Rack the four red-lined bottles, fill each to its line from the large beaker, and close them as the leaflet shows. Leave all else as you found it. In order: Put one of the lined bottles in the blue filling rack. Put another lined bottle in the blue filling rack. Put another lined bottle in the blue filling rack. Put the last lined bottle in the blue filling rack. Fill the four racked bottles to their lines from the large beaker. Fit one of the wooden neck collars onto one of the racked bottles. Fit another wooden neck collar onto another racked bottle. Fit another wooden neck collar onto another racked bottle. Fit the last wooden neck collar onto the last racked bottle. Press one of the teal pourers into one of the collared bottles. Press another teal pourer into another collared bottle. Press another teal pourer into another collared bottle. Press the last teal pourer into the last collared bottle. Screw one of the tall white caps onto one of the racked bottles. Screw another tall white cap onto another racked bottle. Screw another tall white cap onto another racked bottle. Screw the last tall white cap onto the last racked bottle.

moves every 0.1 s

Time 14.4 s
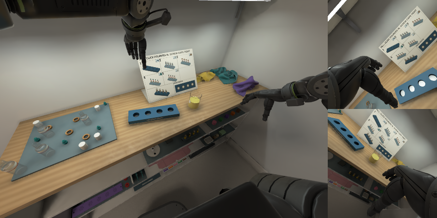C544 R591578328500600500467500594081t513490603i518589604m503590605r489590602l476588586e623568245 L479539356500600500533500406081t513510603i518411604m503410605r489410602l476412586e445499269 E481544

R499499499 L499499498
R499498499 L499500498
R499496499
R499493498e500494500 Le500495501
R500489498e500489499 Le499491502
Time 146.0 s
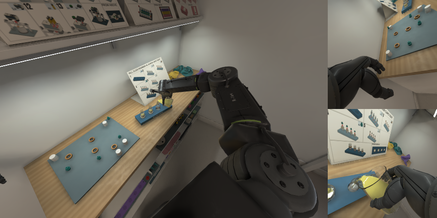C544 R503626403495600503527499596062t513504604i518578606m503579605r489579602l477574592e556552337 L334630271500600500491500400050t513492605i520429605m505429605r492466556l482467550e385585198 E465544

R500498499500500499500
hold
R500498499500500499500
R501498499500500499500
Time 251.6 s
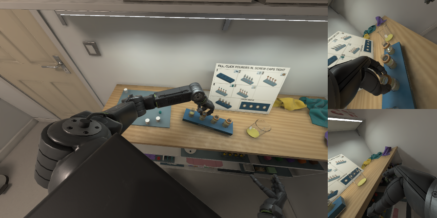C553 R608638263502534594600500498081t513490603i518589604m504590605r489590602l476588586e555610155 L562634344499600500401499488026t513482605i520444606m505442605r492464547l482465542e466596327 E536552

hold
hold
hold
hold
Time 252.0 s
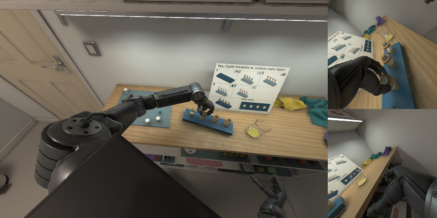C553 R608638263502534594600500498081t513490603i518589604m504590605r489590602l476588586e555610155 L562634344499600500401499488026t513482605i520444606m505442605r492464547l482465542e466596327 E536552

hold
hold
hold
hold
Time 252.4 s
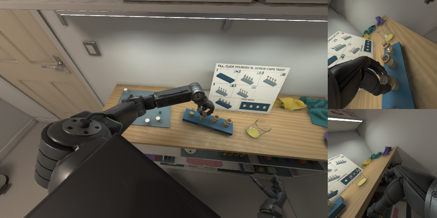C553 R608638263502534594600500498081t513490603i518589604m504590605r489590602l476588586e555610155 L562634344499600500401499488026t513482605i520444606m505442605r492464547l482465542e466596327 E536552

hold
hold
hold
hold
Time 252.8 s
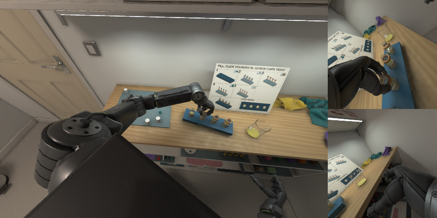C553 R608638263502534594600500498081t513490603i518589604m504590605r489590602l476588586e555610155 L562634344499600500401499488026t513482605i520444606m505442605r492464547l482465542e466596327 E536552

hold
hold
hold
hold
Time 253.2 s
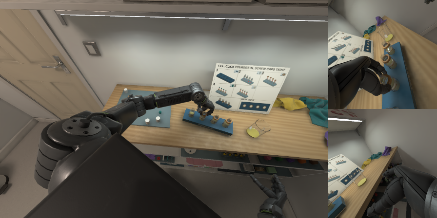C553 R608638263502534594600500498081t513490603i518589604m504590605r489590602l476588586e555610155 L562634344499600500401499488026t513482605i520444606m505442605r492464547l482465542e466596327 E536552

hold
hold
hold
hold
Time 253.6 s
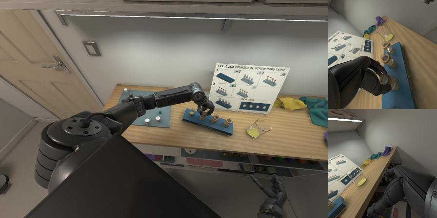C553 R608638263502534594600500498081t513490603i518589604m504590605r489590602l476588586e555610155 L562634344499600500401499488026t513482605i520444606m505442605r492464547l482465542e466596327 E536552

Lt500487497i498509497
hold
hold
hold
